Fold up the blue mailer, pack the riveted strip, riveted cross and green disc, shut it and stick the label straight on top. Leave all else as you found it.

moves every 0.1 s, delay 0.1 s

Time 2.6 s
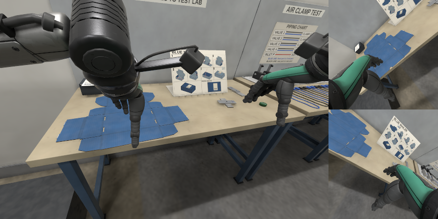C533 R572548328500600500485500599096t515488623i521606624m504606625r487607622l472604602e627532243 L486555313500600499515500401096t515512623i521394624m504394625r487393622l472396602e407521268

hold
B502499501
B507498504
B514496508
R500501502 L500501502 B521493511
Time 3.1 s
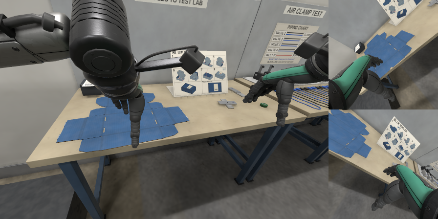C532 R572548328500600500485500599096t515488623i521606624m504606625r487607622l472604602e627533243 L486555313500600500515500401096t515512623i521394624m504394625r487393622l472396602e407521268

B527491515
B533490518
B536489520
B538488520
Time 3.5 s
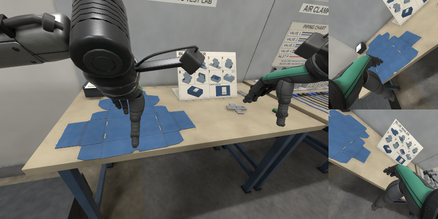C533 R572548328500600500485500599096t515488623i521606624m504606625r487607622l472604602e626533240 L486555313499600500515500401096t515512623i521394624m504394625r487393622l472396602e407521267

B539488521
B539488521
B536489520
B532490518
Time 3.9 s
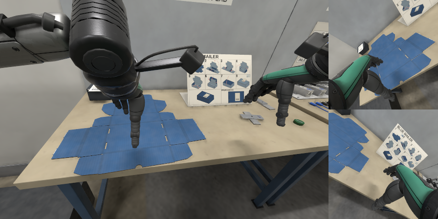C533 R572548328500600500485500599096t515488623i521606624m504606625r487607622l472604602e626532240 L486555313500600499515499401096t515512623i521394624m504394625r487393622l472396602e407521266

B527492515
B521493511
B514496507
B507498504
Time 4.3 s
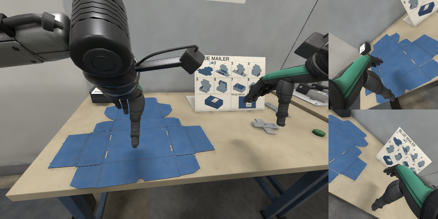C533 R572548327500600499485501599096t515488623i521606624m504606625r487607622l472604602e627532241 L486556313500600499515499401096t515512623i521394624m504394625r487393622l472396602e407521267

hold
hold
hold
hold
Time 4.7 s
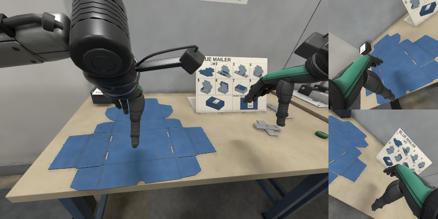C533 R572548328500600500485500599096t515488623i521606624m504606625r487607622l472604602e627532243 L486555313500600500515500401096t515512623i521394624m504394625r487393622l472396602e407521268

hold
hold
hold
Lm500501500
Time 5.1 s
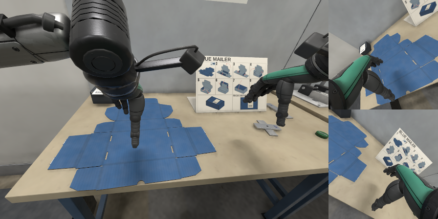C533 R572548328500600500485500599096t515488623i521606624m504606625r487607622l472604602e627532243 L486555313500600499515499401096t515512623i521394624m504394625r487393622l472396602e407521268

Li498500500m500512501r500507501l500501501
Li496500500m500543488r500533498l502518507
Li495500500m501558464r502562474l505549500
Lm502545454r502556453l507563474
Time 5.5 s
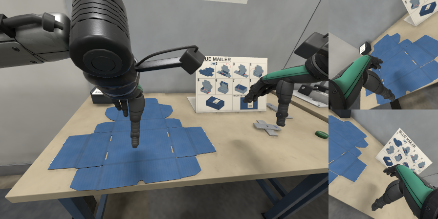C533 R572548328500600500485500599096t515488623i521606624m504606625r487607622l472604602e627532243 L486555313500600499515499401088t515512623i518395624m504422621r487414622l473406607e407521268

Li498500500m502521464r503533451l505546452
Lm501505484r502508471l503518460
Lm500502493l500501480
Lm500501495l501500496
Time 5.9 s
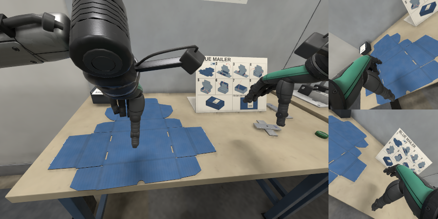C533 R572548328500600500485500599096t515488623i521606624m504606625r487607622l472604602e627532243 L486555313500600499515500401072t515512623i516395624m506456578r490461571l478462564e407521268

Rm500499500 Lr500499496l501499497
Ri498500500m500488501r500494501l500499500
Ri496500500m500457488r500467498l502482507 Lr500500498
Ri495500500m502442464r502438474l505451500 Lr500500499
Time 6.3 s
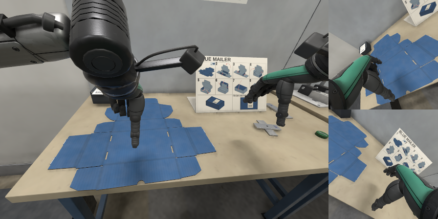C533 R572548328500600500485500599096t515488623i520606624m504599626r487603622l472603603e627532243 L486555313500600499515500401072t515512623i516394624m506457574r490460567l479461560e407521268

Rm502455454r502444453l507437475
Ri498500500m502479464r503467451l505454453
Rr502492471l503482460
Rm500498493l500499479
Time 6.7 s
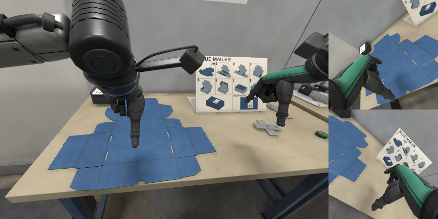C533 R572548328500600500485500599072t515488623i516604624m506545580r490540575l478537572e627532243 L486555313500600499515499401072t515512623i516394624m506457574r490460567l479461560e407521268

Rm500499496l501500496
R500500500r500501496l501501496
R501501501500500501500
R503502504500499502500r500500498l500500499
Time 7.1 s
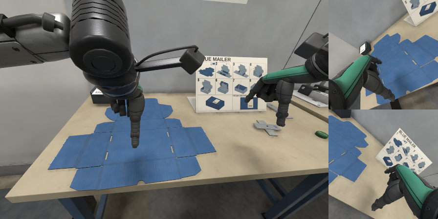C533 R572548328500600500485500599072t515488623i516605624m506543575r490540568l479539561e627532243 L486555313500600499515499401072t515512623i516394624m506457574r490460567l479461560e407521268

R506504508500498504500r500500499l500500499
R507506512499497506500
R505509515499495508500
R502511519500493508500
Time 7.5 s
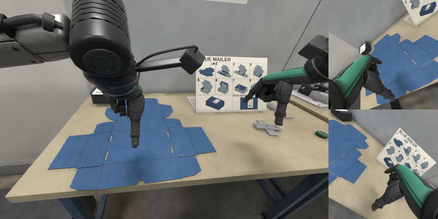C533 R574550331493600499482500598072t515488623i516605624m506543575r490540567l479539559e627537244 L486555313500600499515499401072t515512623i516394624m506457574r490460567l479461560e407521268

R497514522500491509500
R490515525501490508500l500500501
R481515528501487508500
R471515531502485506500
